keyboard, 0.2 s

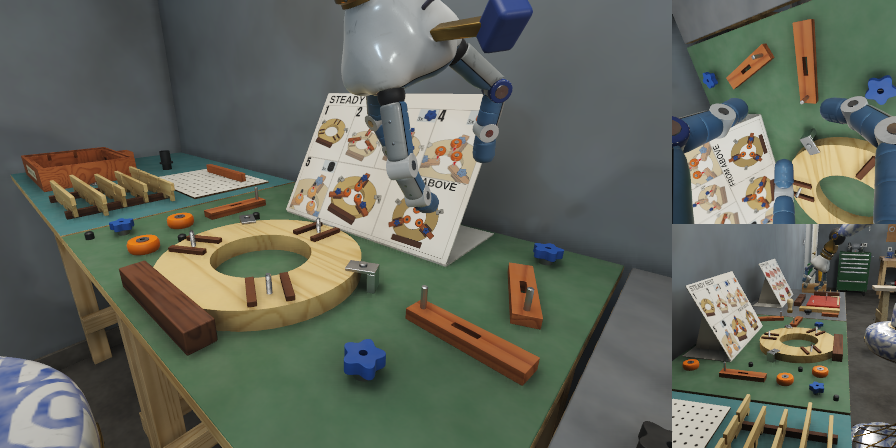R 90 69 324, 41 88 25, -91 41 3, 65, tips 0 -41 147, 35 20 147, -35 20 147. Base. Camera 279, 0 35 94, 100 1 0

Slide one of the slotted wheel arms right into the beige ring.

B 9 -1 1.4
